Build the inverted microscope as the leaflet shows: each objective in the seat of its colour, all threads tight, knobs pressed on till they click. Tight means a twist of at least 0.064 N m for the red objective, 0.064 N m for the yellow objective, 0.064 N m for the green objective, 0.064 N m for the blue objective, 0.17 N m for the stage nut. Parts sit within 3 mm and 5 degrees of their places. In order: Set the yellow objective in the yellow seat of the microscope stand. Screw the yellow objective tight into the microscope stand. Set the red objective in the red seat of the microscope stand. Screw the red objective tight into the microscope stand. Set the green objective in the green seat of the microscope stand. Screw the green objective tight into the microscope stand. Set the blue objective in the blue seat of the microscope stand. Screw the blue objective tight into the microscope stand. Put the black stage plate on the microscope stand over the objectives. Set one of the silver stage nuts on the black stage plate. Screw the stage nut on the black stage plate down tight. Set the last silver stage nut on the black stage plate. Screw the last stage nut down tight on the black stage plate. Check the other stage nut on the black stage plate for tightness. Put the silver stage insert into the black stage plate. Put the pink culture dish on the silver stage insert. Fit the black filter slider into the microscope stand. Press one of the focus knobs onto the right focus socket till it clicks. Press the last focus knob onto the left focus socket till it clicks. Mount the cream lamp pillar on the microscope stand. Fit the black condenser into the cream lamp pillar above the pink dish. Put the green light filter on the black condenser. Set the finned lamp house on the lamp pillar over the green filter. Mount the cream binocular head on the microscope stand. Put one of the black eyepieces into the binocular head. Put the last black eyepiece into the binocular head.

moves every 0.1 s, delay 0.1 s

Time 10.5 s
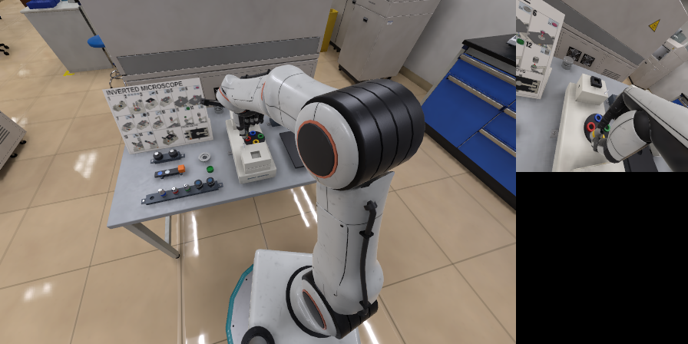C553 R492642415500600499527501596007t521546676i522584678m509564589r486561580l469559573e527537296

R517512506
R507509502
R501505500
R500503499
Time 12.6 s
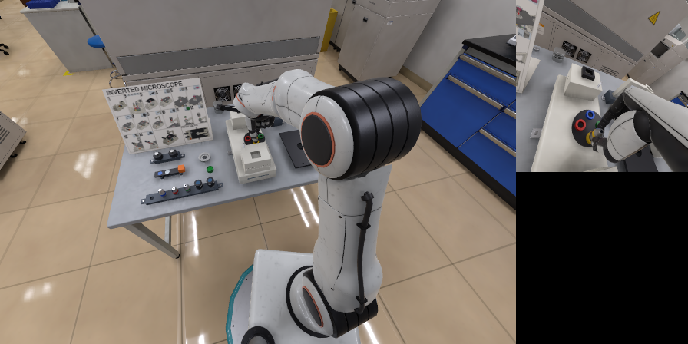C553 R498649418500600499527501596007t522546676i522584678m509564589r486561580l469559573e528538299

R502502499
R501503499
R501503499
R501502499
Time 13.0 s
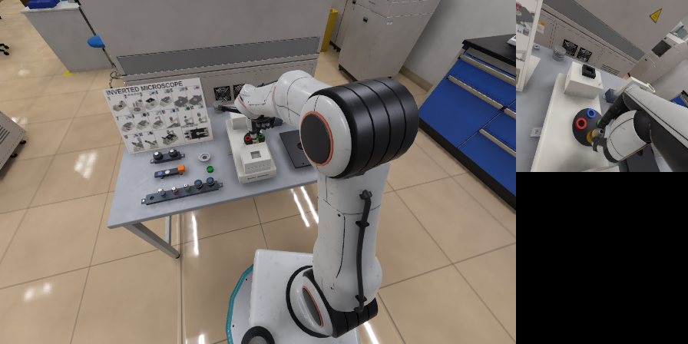C553 R499650418500600498527502596007t522546676i522584678m509564589r486561580l469559573e528539300

R501499499
Rt501514496
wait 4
Rt500502499i500498499m500500501r500500501l500500501
R500499499t500496500i500504500m500500503r500499502l500499502
Rt499496500i501504500m500499504r500499503l501499503
Rt494498500i506502500m500499504r500499503l501499503
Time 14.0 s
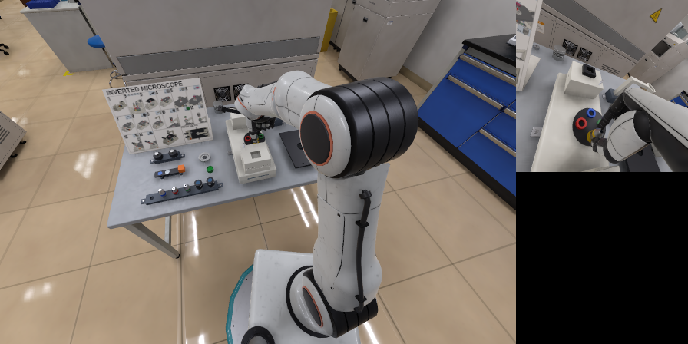C553 R498650418500600498527502596010t522543676i522587678m510564591r486560581l469558574e528539300

Rt488502500i512498500m500500503r500500503
Rt484506500i514494500m500500502r500500503l500500502
Rt488508500i510493500m500500502
Rt496507500i504493500m500500502l501500502
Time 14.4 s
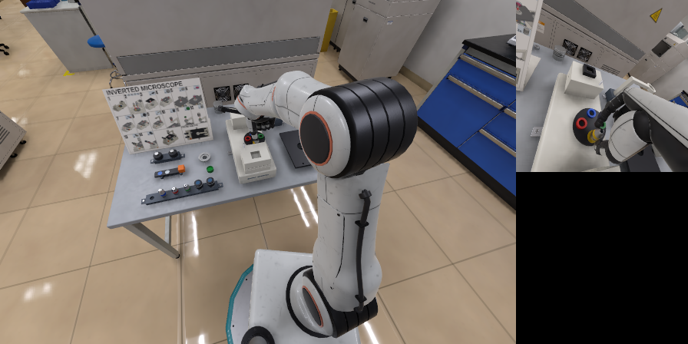C553 R498651418500600498527502596008t510545676i535586678m509563594r486560585l469558577e528539300

Rt502507500i498494499r500499501
Rt505506500i496494499m500500501
Rt505504500m500500501r500500501
Rt505502500i497496499r500500501l500500501
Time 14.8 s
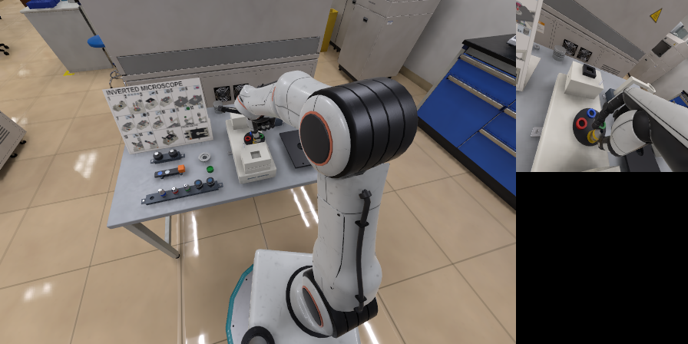C553 R498650418499600498527502596000t507552677i537579678m509563597r486559587l470558579e528539300

Rt506502499i496497498m500500501
Rt506500499i495498498
Rt508501499i494498498
Rt509501499i493498498
